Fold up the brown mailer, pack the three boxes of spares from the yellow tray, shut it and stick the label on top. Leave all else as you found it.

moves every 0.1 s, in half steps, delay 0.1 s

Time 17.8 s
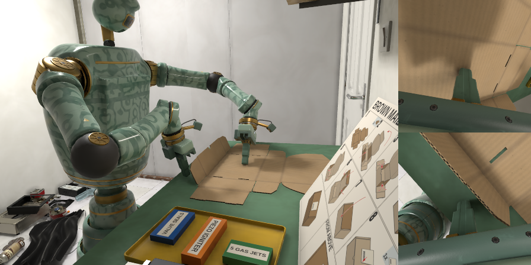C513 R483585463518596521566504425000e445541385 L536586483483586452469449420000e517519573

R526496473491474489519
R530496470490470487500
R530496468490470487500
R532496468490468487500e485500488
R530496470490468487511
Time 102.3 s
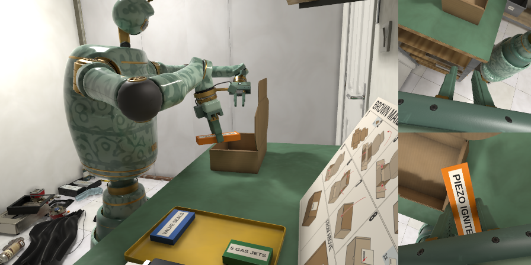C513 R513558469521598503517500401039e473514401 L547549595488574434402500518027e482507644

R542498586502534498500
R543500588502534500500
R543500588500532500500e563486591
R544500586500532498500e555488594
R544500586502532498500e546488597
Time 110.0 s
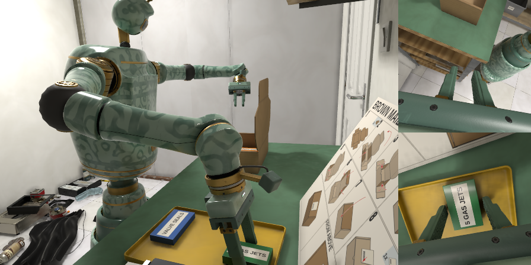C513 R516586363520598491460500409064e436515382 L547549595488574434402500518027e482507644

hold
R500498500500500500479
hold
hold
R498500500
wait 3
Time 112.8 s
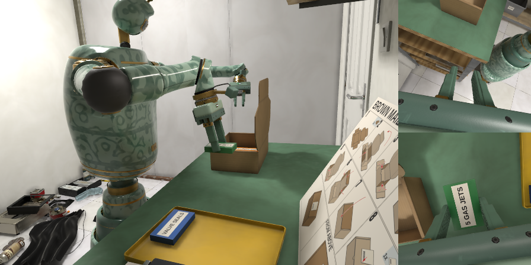C513 R511558446521597492465500406051e459508390 L547549595488574434402500518027e482507644

R529500602502498500500
R544502596502498500500
R553506593
R555510592
R554522587502498498500
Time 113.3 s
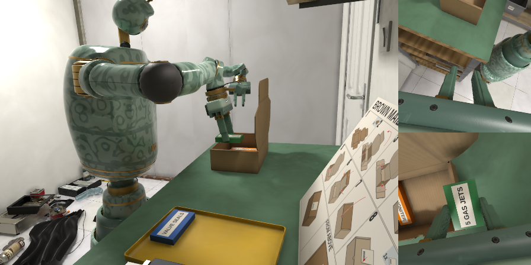C513 R522559472521598492466499406051e482507410 L547549595488574434402500518027e482507644

R549530579
R530524550e528526550
R512508518
hold
R499498496500500500500
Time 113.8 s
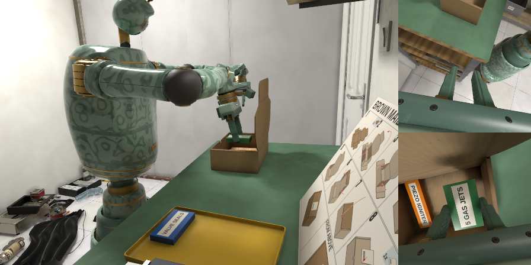C513 R529564483521597493467501406051e489511420 L547549595488574434402500518027e482507644

hold
R500500500
R500506500
R502538498500502500500
R504570499500504500500
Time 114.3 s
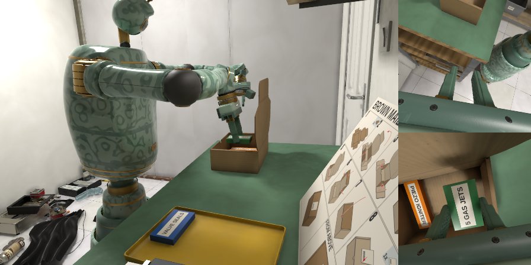C513 R529567483521598493466500406051e489513420 L547549595488574434402500518027e482507644

R504580500
R502570500
R498556498
R498542498
R498528500
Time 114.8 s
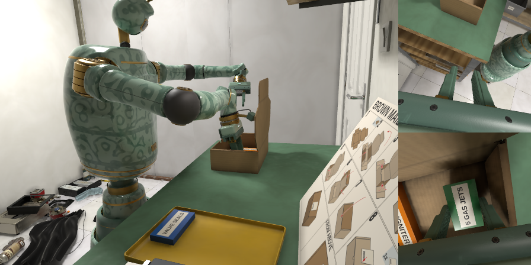C513 R530584483521598492465500406051e487525422 L547549595488574434402500518027e482507644

R498520500
hold
R500506500500500500510
R500506500500500500506
hold
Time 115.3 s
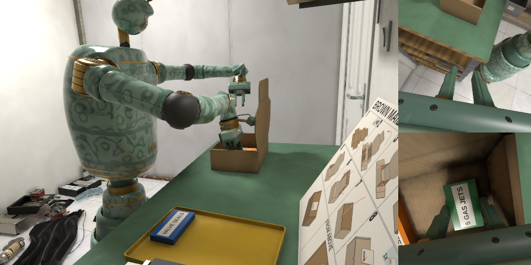C513 R530587483521598492465500406057e487526422 L547549595488574434402500518027e482507644

hold
R498490500
R498454500
R498416498
R491398489500494500500
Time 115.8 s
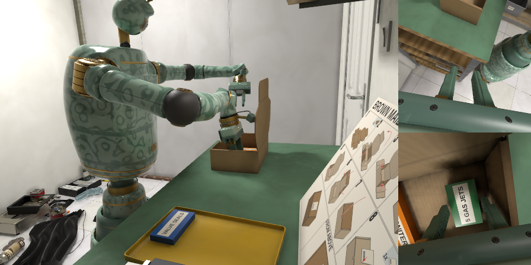C513 R530578483521597492465500406057e488521421 L547549595488574434402500518027e482507644

R481402475500488500500e490446465
R466422453500478500500
R452444433500468500503
R447462425500464502500
R445476421498464502500
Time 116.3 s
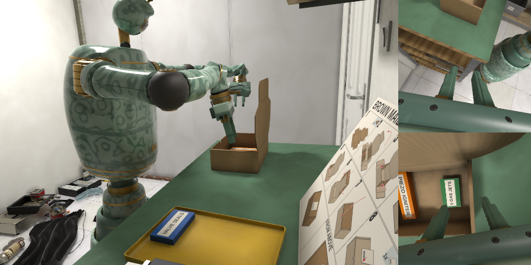C513 R520560470523597498486501401060e478511405 L547549595488574434402500518027e482507644

R448484419498464502500
R448490417498464502500
R450496413500464500500
R455498412500462500500
R457500412498462502500
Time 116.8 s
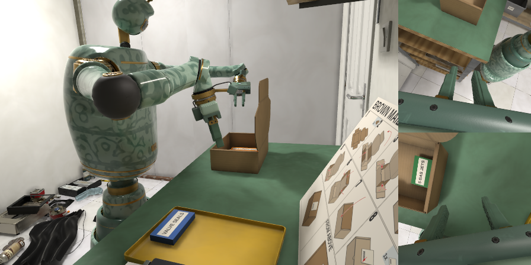C513 R508558448523597505520501402060e452512387 L547549595488574434402500518027e482507644

R457502412498464502503
R457504412498464500500
R457504410498464500500
R457502410498464500500
R457502412498464500500
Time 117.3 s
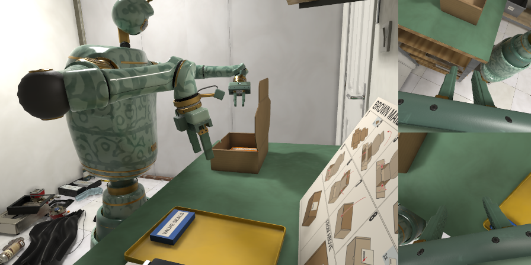C513 R496559424519597512551500414063e423507380 L547549595488574434402500518027e482507644

R459502412498464500500
R459504412498464500503
R457508412500462502500
R458512414500462502500
R460518416498464500500
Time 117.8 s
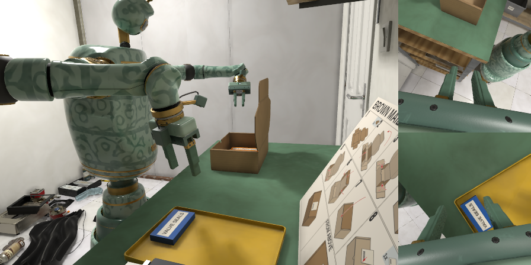C513 R485560401514597518577501436066e406500382 L547549595488574434402500518027e482507644

R460526418498464500500
R460534420498464500500
R463538427498466500500
R476526453498478500500
hold
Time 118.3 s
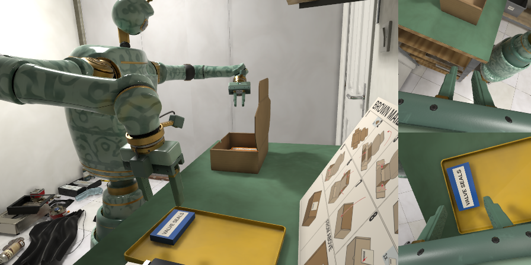C513 R476568382509597522592500461066e401498383 L547549595488574434402500518027e482507644

hold
hold
R517528528
R530558552500498500497
R526564548
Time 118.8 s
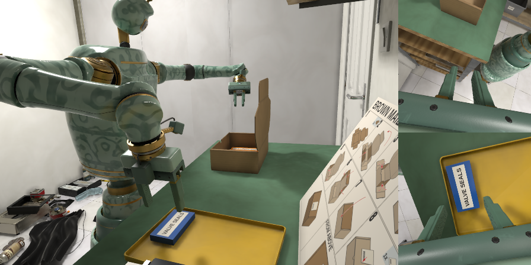C513 R479575388509597521592500462063e405500382 L546549595488574434402500518027e482507644

R515552528500498500500
R504540513
R502528502
R511514495
R517506494
